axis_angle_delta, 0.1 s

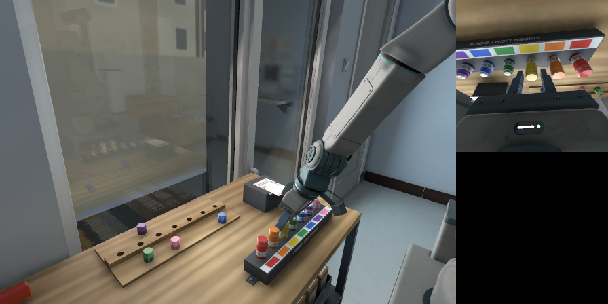R 63 -396 81, 0 -37 -93, 100 0 0, 35. Base. Camera 610 -119 485, -70 -63 -33, -67 74 2

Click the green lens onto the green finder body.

position: 0.1 0.0 1.9
base: 0.0 0.0 0.0
